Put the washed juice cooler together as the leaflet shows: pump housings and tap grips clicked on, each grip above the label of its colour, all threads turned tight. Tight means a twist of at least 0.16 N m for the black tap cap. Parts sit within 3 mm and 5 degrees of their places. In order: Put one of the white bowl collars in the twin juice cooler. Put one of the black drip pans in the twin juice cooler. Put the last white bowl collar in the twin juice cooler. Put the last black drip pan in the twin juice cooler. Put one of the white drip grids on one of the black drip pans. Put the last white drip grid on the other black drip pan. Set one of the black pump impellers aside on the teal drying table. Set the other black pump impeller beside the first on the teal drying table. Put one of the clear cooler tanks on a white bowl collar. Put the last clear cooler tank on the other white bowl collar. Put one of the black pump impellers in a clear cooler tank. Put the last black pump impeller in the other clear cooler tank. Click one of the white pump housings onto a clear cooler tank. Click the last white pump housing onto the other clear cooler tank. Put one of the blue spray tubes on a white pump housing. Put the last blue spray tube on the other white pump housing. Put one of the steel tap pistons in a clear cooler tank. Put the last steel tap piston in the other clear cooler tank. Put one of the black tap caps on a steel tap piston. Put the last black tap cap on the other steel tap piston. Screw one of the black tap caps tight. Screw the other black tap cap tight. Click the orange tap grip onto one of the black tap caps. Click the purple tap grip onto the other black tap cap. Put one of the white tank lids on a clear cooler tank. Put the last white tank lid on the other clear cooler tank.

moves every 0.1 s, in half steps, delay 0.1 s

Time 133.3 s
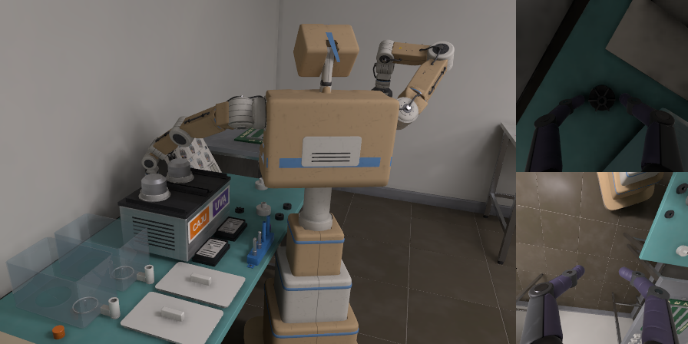C521 R635608691501600509402500520052t500465646i500534646e673536649 L391709674495599515595500532052t500535646i500466647e436609634

hold
hold
Lt500495500i500505500
hold
Lt500495500
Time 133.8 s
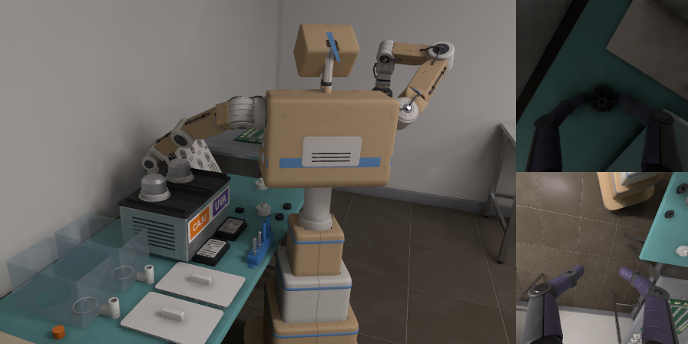C521 R635608691501600509402499520052t500465646i500534646e673536649 L391710674495599515595500532049t500533646i500467646e437611634

Lt500495500i500505500
Lt500495500i500505500
Lt500495500
Lt500495500i500501500
Lt500497499i500504499
Lt500495498i500509498
hold
Lt500494498i500509498
Lt500494499
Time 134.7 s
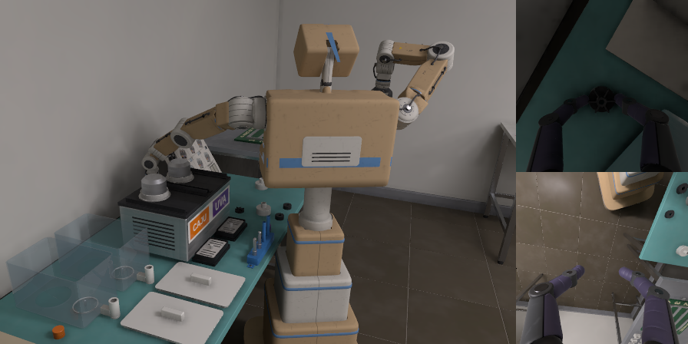C521 R635608691501600509402500520052t500465646i500534646e673536649 L391710674495599515595500532037t500527646i500473646e437611634

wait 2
L503470498500498500500
L503444498499498498500
L504428499500498497500
L506426498500496497500
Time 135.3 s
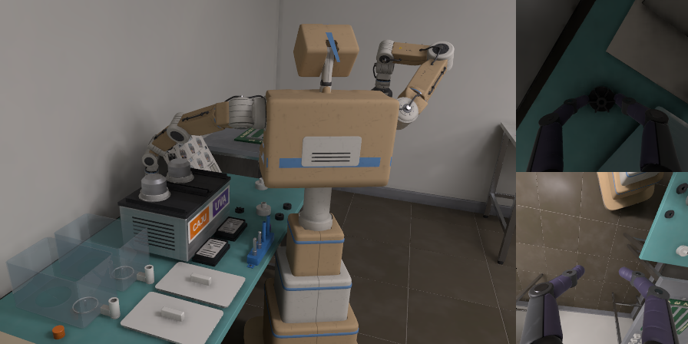C521 R635608692501600509402500520052t500465646i500534646e673536649 L391705674495599515595500533037t500526646i500473646e433604632

L504426499
L503426500502498499500
L502426503502496499500
L502428503502496499500
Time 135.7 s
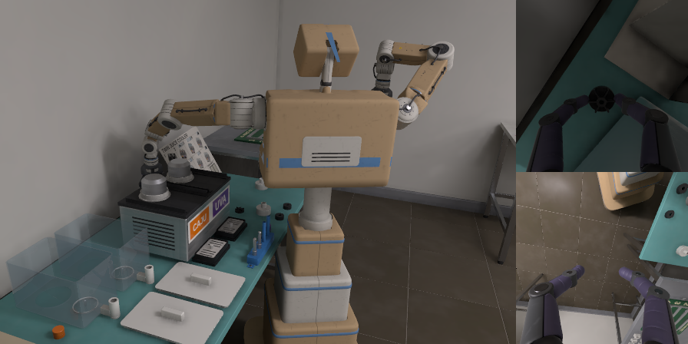C521 R635608691501600509402500520052t500465646i500534646e673536649 L391689675495599516594499535037t500526646i500473646e426590627

L504426505503496500500
L504426505503496500500
L504428505503496500500
L502430503503496500500
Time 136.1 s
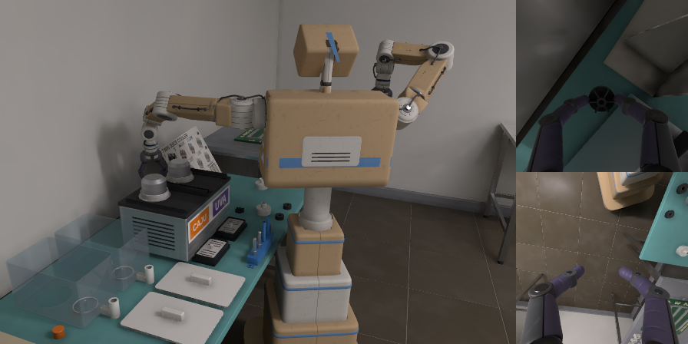C521 R635608691501600509402500520052t500465646i500534646e673536649 L391674676495598518593498537037t500526646i500473646e423582622

L502430503504494499500
L501428502504494499500e500466490
L501428502504494502500e498468488
L502428499504494502500
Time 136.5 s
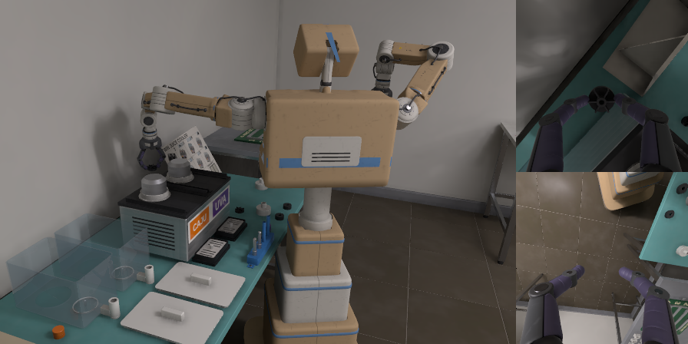C521 R635608691501600509402500520052t500465646i500534646e673536649 L391660677494597521591497541037t500526646i500473646e422575617

L503430498504492502500
L504430499504492502500
L510436497503494500500
L524446499503496500500
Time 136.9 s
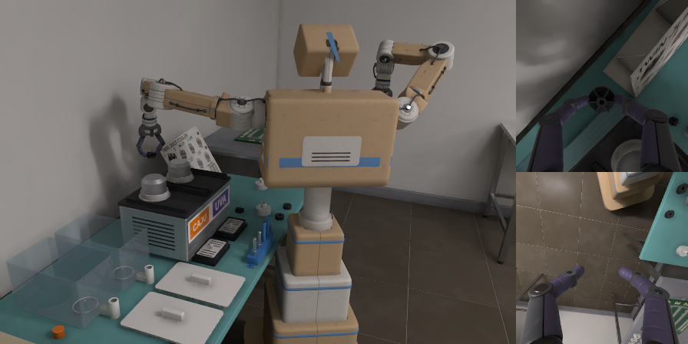C521 R635608691501600509402500520052t500465646i500534646e673536649 L391645678491597524589497545037t500526646i500473646e421571613

L560478501
L592510503497504500500
L606530505497508500500
L606536508497508500500
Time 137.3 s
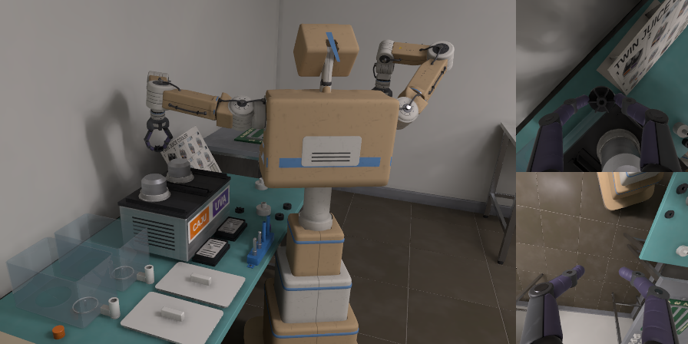C521 R635608691501600509402500520052t500465646i500534646e673536649 L402641678491596525589497546037t500526646i500473646e421570609

L607542512496508498500
L604544515496510498500e511492540
L602546519496512498500
L601546522496512498500
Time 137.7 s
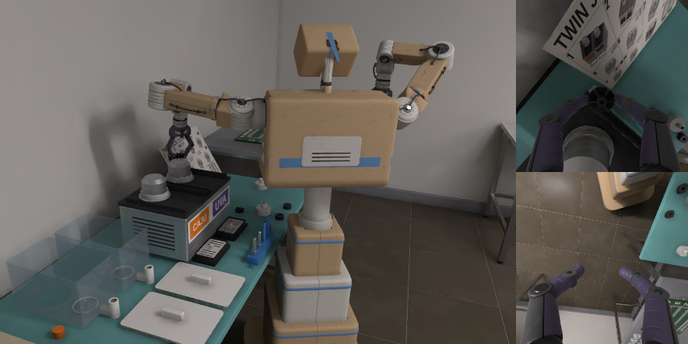C521 R635608691501600509402500520052t500465646i500534646e673536649 L424650681491597523591499540037t500526646i500473646e422571614

L600548523496512498500
L600548523496510498500
L598548524496510498500
L598550524496510498500
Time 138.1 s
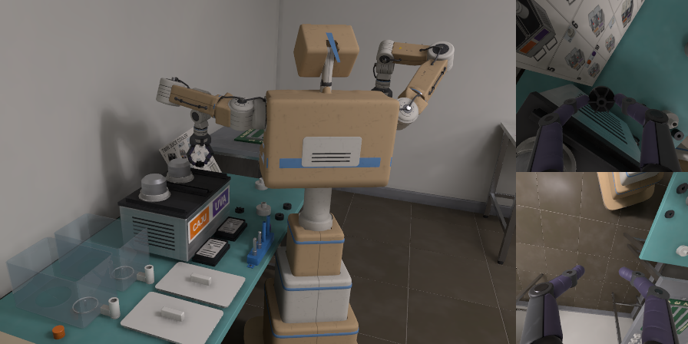C521 R635608692501600509402500520052t500465646i500534646e673536649 L445661686493598520594500533037t500526646i500473646e427571628

L597548522497510500500e555516579
L599550521499510498500e560522575
L596552521499508498500e567526572
L595556519497508500500e572536568
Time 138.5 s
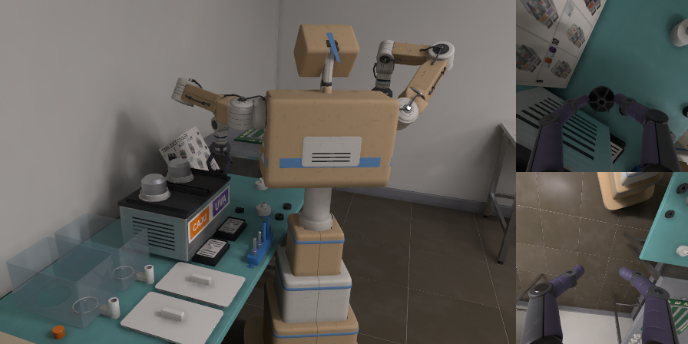C521 R635608692501600509402500520052t500465646i500534646e673536649 L466672692494598518597501526037t500526646i500473646e439574645

L592558516497508500500
L590562513500506500500
L580570511500506500500
L567574508500506500500
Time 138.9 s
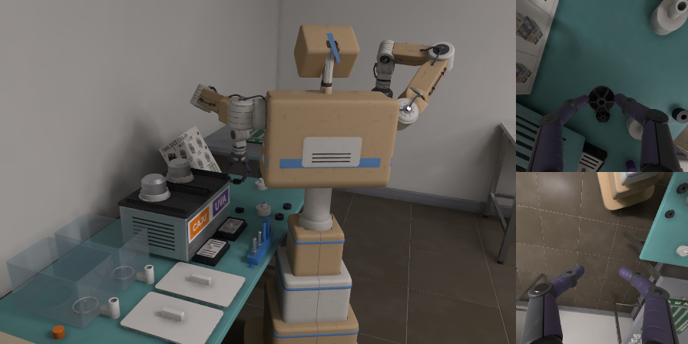C521 R635608692501600509402499520052t500465646i500534646e673537648 L486685696495599516598501521037t500526646i500473646e455583658

L542570505500504500500
L518562501
L502552499
L498542497502502499500
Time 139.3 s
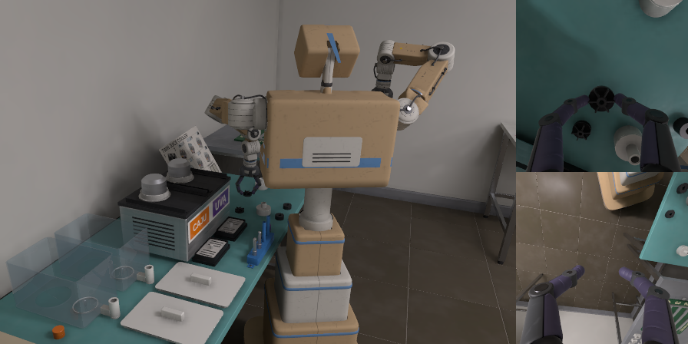C521 R635608692501600509402499520052t500465646i500534646e673537648 L496701697495599515598502518037t500526646i500473646e467595663

L498534497
L499522498
L499510498
hold
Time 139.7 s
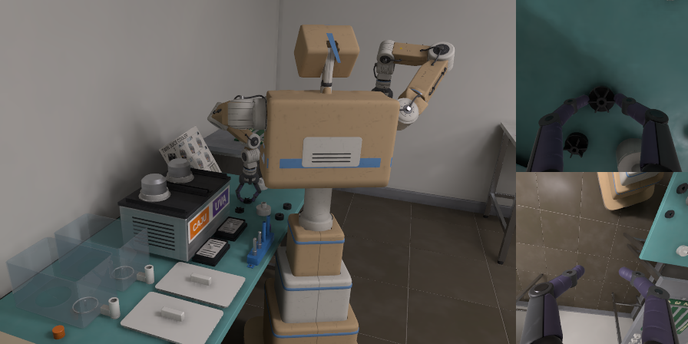C521 R635608691501600509402499520052t500465646i500534646e673537648 L496709697496599515598501518037t500526646i500473646e469601662

hold
Lt500496499i500506499
Lt500499500i500502500
Lt500501500i500499500
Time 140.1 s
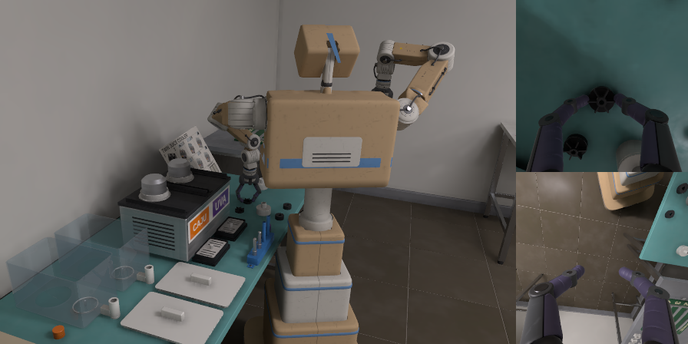C521 R635608692501600509402499520052t500465646i500534646e673537648 L496709698496599515598501517037t500526646i500473646e469601662

Lt500503500i500497500
L498500497t500506500i500495500
Lt500509500i500494500
Lt500510500i500493500
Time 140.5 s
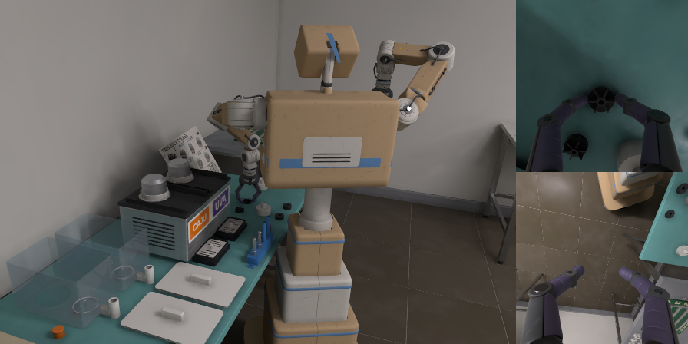C521 R635608692501600509402499520052t500465646i500534646e673537648 L496710698496599516598501518043t500529645i500469646e469601662

Lt500508501i500494500
Lt500506501i500495500
Lt500503500i500498500
Lt500497500i500507500
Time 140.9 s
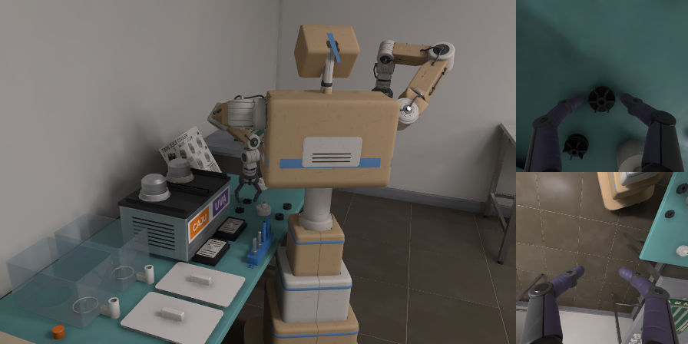C521 R635608691501600509402499520052t500465646i500534646e673537648 L496710697496599516598501518057t500536646i500463646e469601662

Lt500494499i500511499
hold
L499494498t500496500i500506499
L499470498t500513503i500486502
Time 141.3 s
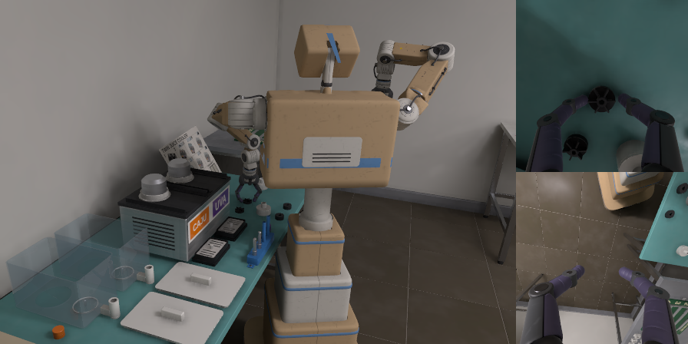C521 R635608692501600509402499520052t500465646i500534646e673537648 L496710697496599515598501517043t500532645i500472646e469601662

L499440498500496500500t500541499i500455498
L498416494498482501500t500558488i500438489
L497404490496464501500t500547485i500449486
L492398483493446498500
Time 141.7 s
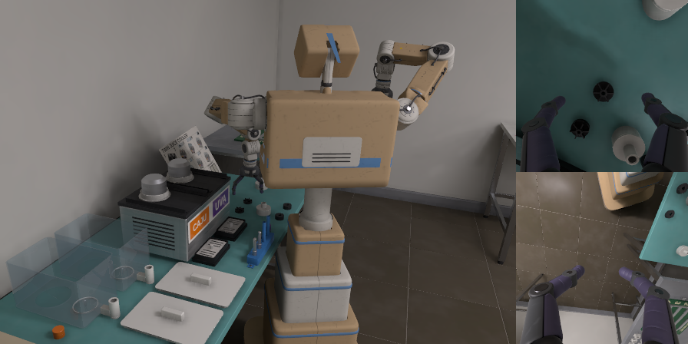C521 R635608691501600509402499520052t500465646i500534646e673537648 L496696697494599515596501526126t500578641i500425643e465594662

L483398478493434498500t500506497
L473400476492428496500t500502499e475442491
L463404476493426495500t500501499i500498499e469434486
L451414477493428495500e468430479
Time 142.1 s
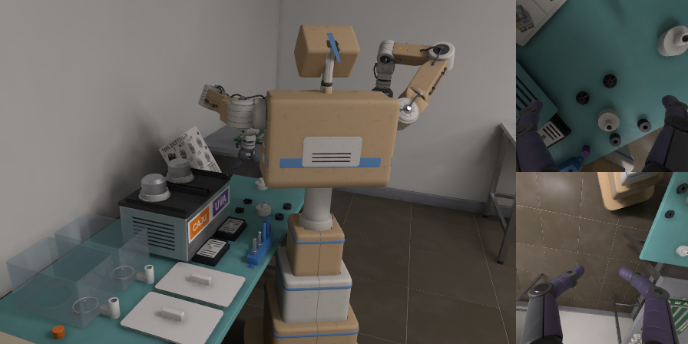C521 R635608692501600509402499520052t500465646i500534646e673537648 L491675693492599508573500568126t500593634i500407634e459582661

L444420478493430495500e469426474
L435422480493428495500e461432464
L431428481495428494500e456450458
L424436481497428492500e454460452
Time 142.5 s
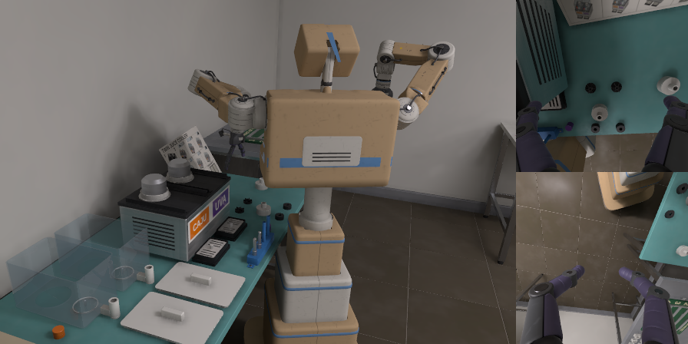C521 R635608691501600509402499520052t500465646i500534646e673536649 L479659689494600501530501596126t500594633i500406634e451567654

L417440482498428494500e452464446
L411448481498430494500
L405452481501428494500e455484444
L405460481501430494500e462488446
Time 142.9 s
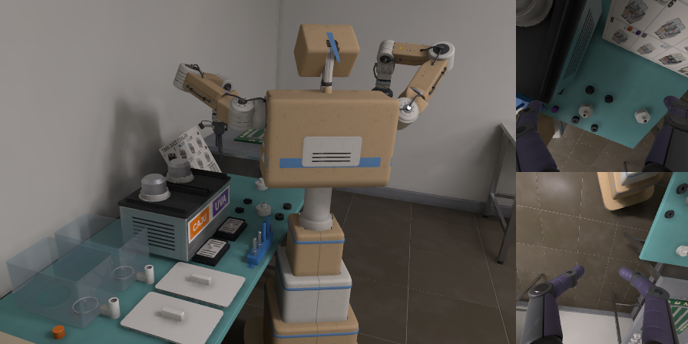C521 R635608691501600509402499520052t500465646i500534646e673536649 L461647685500600499477501597126t500594633i500406634e439560642

L401464482503430495500e463498447
L398472481503432495500e467506452
L397480480503432498500e474508457
L396486478504432499500
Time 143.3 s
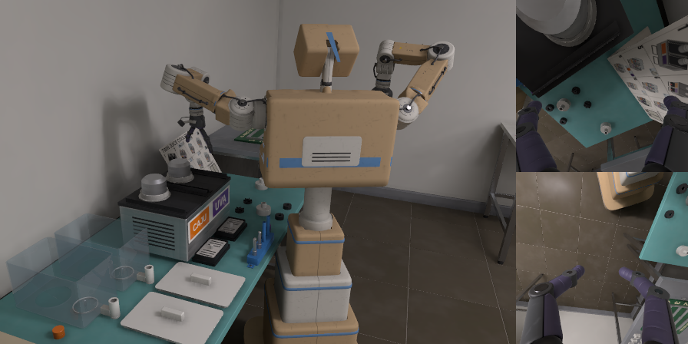C521 R635608691501600509402499520052t500465646i500534646e673536649 L440641681505600502431502573126t500594633i500406634e430559629

L397492477504434499500
L396498475504434499500
L398506474506436501500
L398516471506436501500
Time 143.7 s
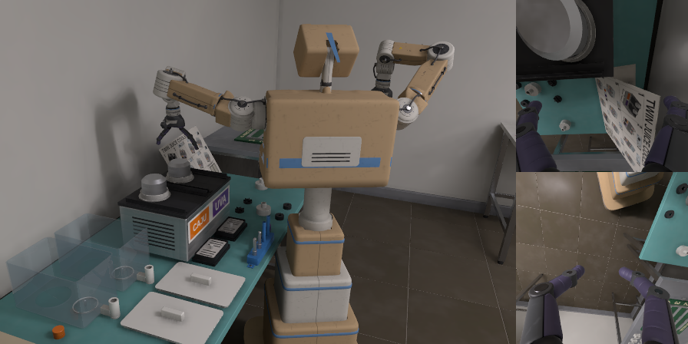C521 R635608691501600509402499520052t500465646i500534646e673536649 L417640677505600508405502530126t500594633i500406634e425563621

L404524472505438503500
L407536469505438503500
L414544469505440503500
L421558468504442505500
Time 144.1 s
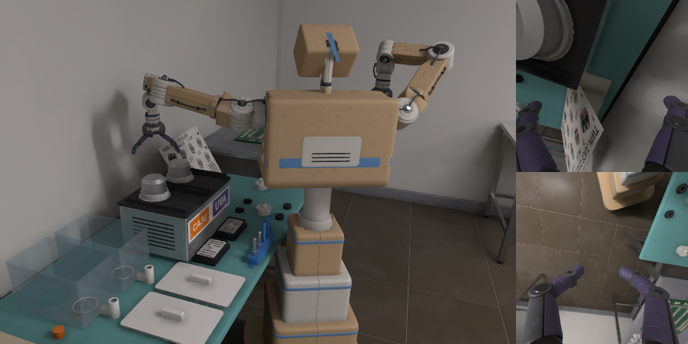C521 R635608691501600509402499520052t500465646i500534646e673536649 L396647671500599513401502484126t500594633i500406634e423568616

L431570471505446506500
L447582475505454506500
L461588480504460505500
L481578489502476503500
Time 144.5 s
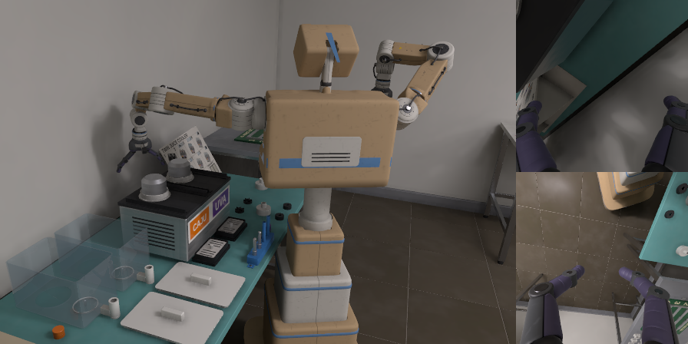C521 R635608691501600509402499520052t500465646i500534646e673537649 L382663665493599514414501448126t500594633i500406634e422576616

L493562495502490503500
L500532497
hold
L504498499
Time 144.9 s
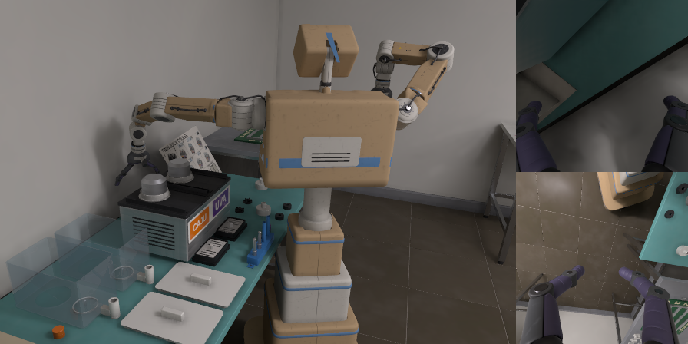C521 R635608692501600509402500520052t500465646i500534646e673537649 L379674664491599514419501442126t500594633i500406634e422583617

hold
hold
hold
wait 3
R503494498e498494504 L503492498e502508506
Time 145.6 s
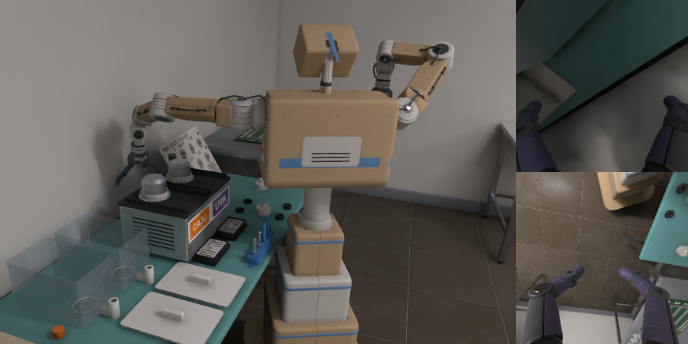C521 R635608691501600509402500520052t500465646i500534646e673537649 L380675664490598514419501442126t500594633i500406634e422583617

R503480498e498482504 L503478500e504504505
R503464498e497466502 L503462498e504488505
R502452496e496456501 L503452498e505476506
R502450496e494454502 L503448498e503472508
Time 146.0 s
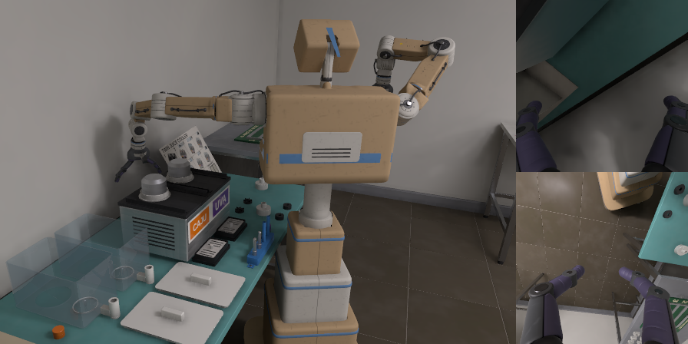C521 R635603691501600509402500520052t500465646i500534646e673533648 L380669664490598515419501442126t500594633i500406634e422582617

R502456499e495458504 L503454498e505476509
R502468499e497466505 L503466498e506482511
Re499482506 Le506496511
hold
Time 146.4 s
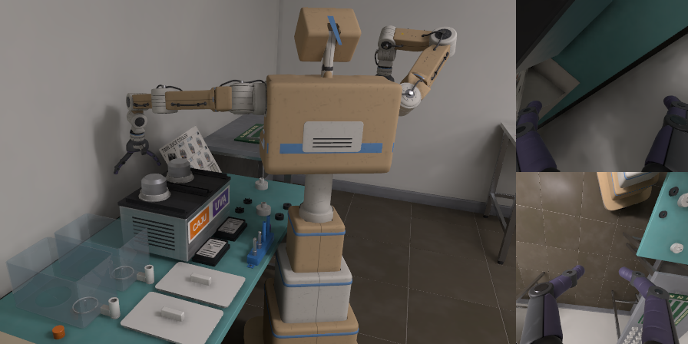C521 R635595691501600509402500520052t500465646i500534646e673524649 L380661664491598515419501442126t500594633i500406634e423577618

hold
hold
hold
B499500502
B496502511
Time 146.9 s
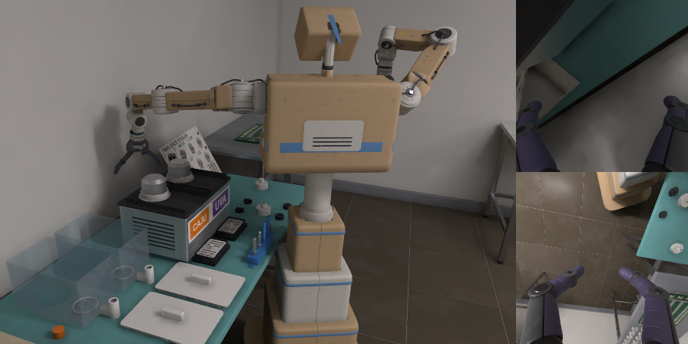C521 R635595691501600509402500520052t500465646i500534646e673523649 L380661664490598514419501442126t500594633i500406634e423577618

R503498498 L505496496 B490506527
B483509543
B478511556
B475513563
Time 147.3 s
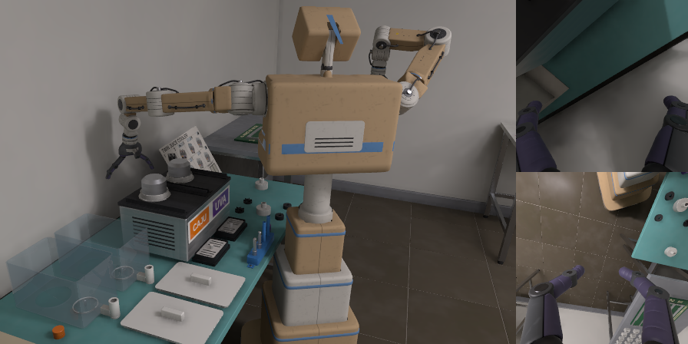C521 R626595693500600509401499513052t500465646i500534646e668523652 L374661647489599513423500436126t500594633i500406634e420577602

B476513562
B479511555
B483509543
B489506526
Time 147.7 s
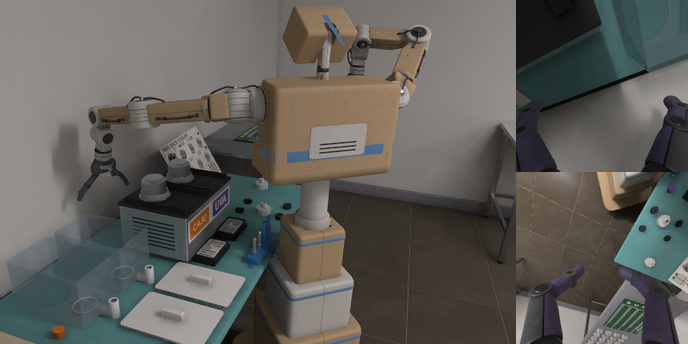C521 R603595691499600509400500495052t500465646i500534646e652523660 L363662600487598512436501423126t500594633i500406634e417577567

B495503514
B495504516
B491509530
B486514545
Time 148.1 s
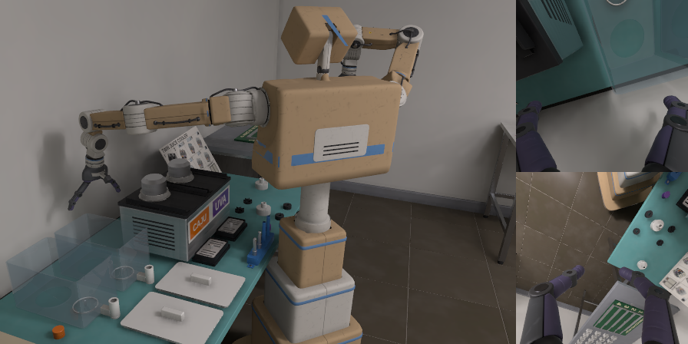C521 R596595691498600509401499488052t500465646i500534646e646524662 L362661585486599510441500419126t500594633i500406634e418577554

B482518557
B480519562
B480518561
B483517555
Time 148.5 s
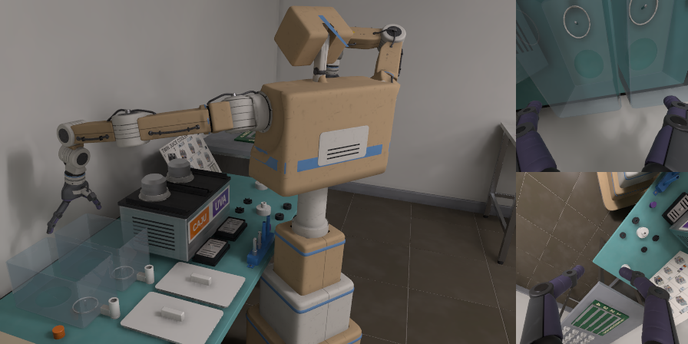C521 R574594685497600509404500473052t500465646i500534646e628523665 L360662544485598509454501411126t500594633i500406634e420577522

B487513541
B493507524
hold
hold
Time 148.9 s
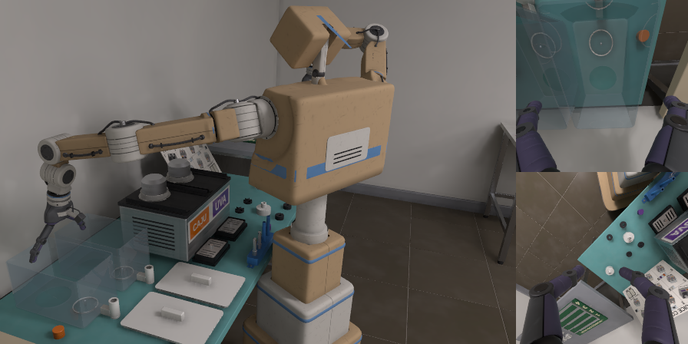C521 R558595679496600508408500461052t500465646i500534646e614524666 L363662512484598507466501406126t500594633i500406634e425577499

hold
hold
L503498495
hold
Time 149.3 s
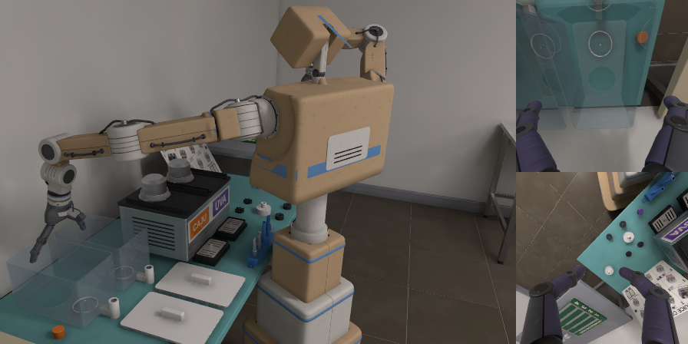C521 R558595680496600508408500461052t500465646i500534646e614523666 L363661512484598506466501406126t500594633i500406634e425577498

hold
hold
L508494501
L510492500498500501500
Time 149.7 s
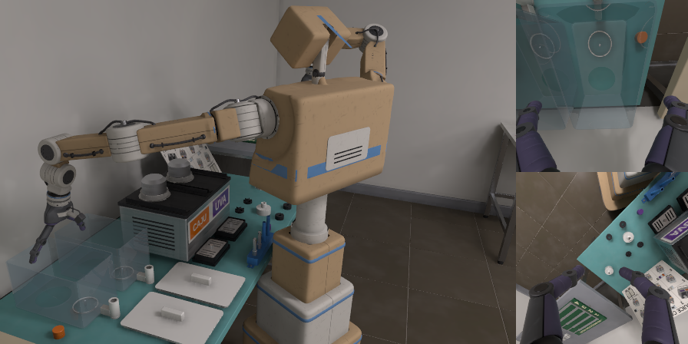C521 R558595680496600508408500461052t500465646i500534646e614523666 L363661512484598506466501406126t500594633i500406634e425577499

hold
hold
L506496501
hold
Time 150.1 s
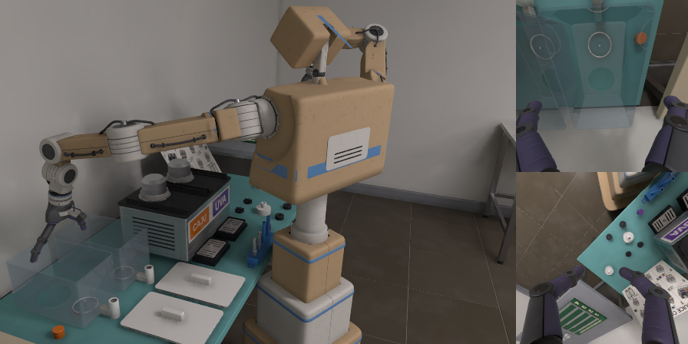C521 R558595680496600508408500461052t500465646i500534646e614523666 L364661512484598506466500406126t500594633i500406634e426576497

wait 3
L504496499
L505496496
hold
hold
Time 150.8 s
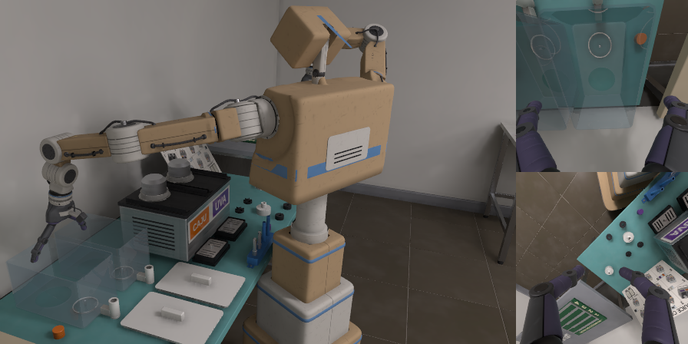C521 R558595680496600508408500461052t500465646i500534646e614523666 L364661512484598506466500406126t500594633i500406634e426576496

hold
L504518502
L504542502
L503550500
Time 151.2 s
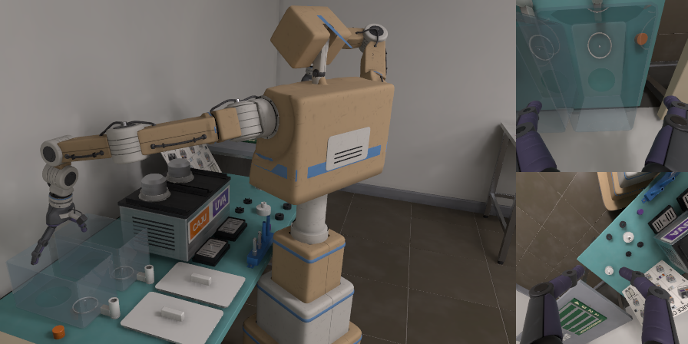C521 R558595680496600508408499461052t500465646i500534646e614523666 L364664512484598506466500406126t500594633i500406634e426577497

L502548499
L504544499
L504538499
L503520500
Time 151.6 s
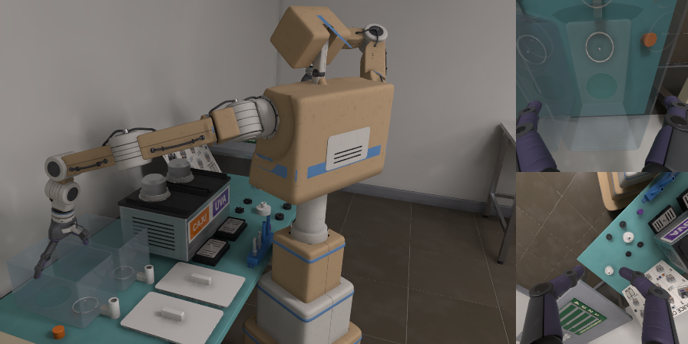C521 R558595680496600508408500461052t500465646i500534646e614523666 L364675512484599506466500406126t500594633i500406634e425583502

hold
L504496499
hold
hold
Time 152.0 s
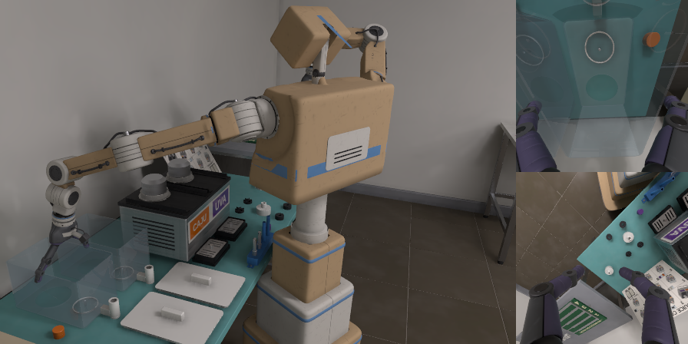C521 R558595680496600508408500461052t500465646i500534646e614523666 L364677512484598506466500406126t500594633i500406634e425585504

Lt500493505i500505503
hold
Lt500493505i500499500
Lt500495504i500498499
Lt500499500i500501500
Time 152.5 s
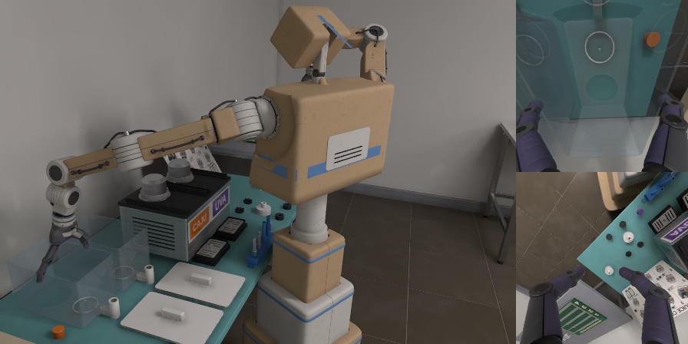C521 R558595680496600508408500461052t500465646i500534646e614523666 L364677512484598506466500406126t500588638i500407635e425585504

Lt500489505i500519509
Lt500477508i500537514
Lt500467510i500550514
hold
Lt500469509i500549513
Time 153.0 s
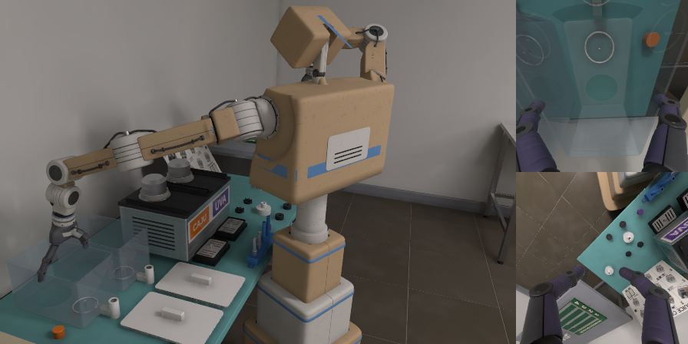C521 R558595680496600508408500461052t500465646i500534646e614523666 L364677512484598506466500406126t500583640i500410635e425585504

hold
hold
L506476501
L506454501
L504438499
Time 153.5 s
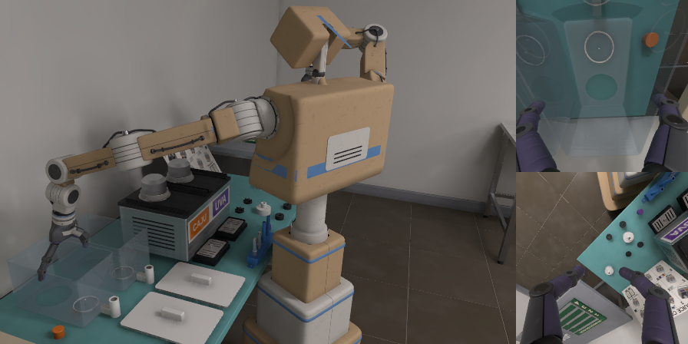C521 R558595680496600508408500461052t500465646i500534646e614523666 L364675512484599506466500406126t500582640i500410635e425585503

L504430499
L504424499
L504424499
L503422500
